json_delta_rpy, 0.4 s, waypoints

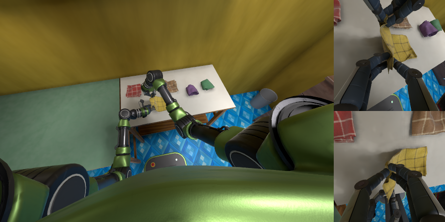R 619 11 129, 14 -11 -98, -5 -99 11, 0, tips 0 -8 146, 12 6 148, -12 5 148. L 532 20 90, 58 -50 -65, -40 -86 31, 0, tips 0 6 147, 12 -7 148, -12 -7 148. Base. Head -11 63. Camera 96 -11 853, 44 -9 -89, -19 -98 0

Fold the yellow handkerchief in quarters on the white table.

{"right": {"position": {"x": 17.4, "y": -22.4, "z": -14.1}, "rotation": {"roll": 4.6, "pitch": 6.7, "yaw": 1.4}, "thumb": {"thumb_x": 0.0, "thumb_y": 13.7, "thumb_z": -6.0}, "index": {"index_x": 0.0, "index_y": -10.8, "index_z": -4.9}, "middle": {"middle_x": 0.0, "middle_y": -12.5, "middle_z": -5.9}}, "left": {"position": {"x": 5.9, "y": -29.8, "z": 12.6}, "rotation": {"roll": 11.6, "pitch": 1.7, "yaw": 12.8}, "thumb": {"thumb_x": 0.0, "thumb_y": -15.2, "thumb_z": -6.9}, "index": {"index_x": 0.0, "index_y": 11.4, "index_z": -4.8}, "middle": {"middle_x": 0.0, "middle_y": 12.9, "middle_z": -5.4}}, "base": {"forward": 0.0, "left": 0.2, "turn_left": 0.0}, "head": {"pan": -0.1, "tilt": 0.0}}
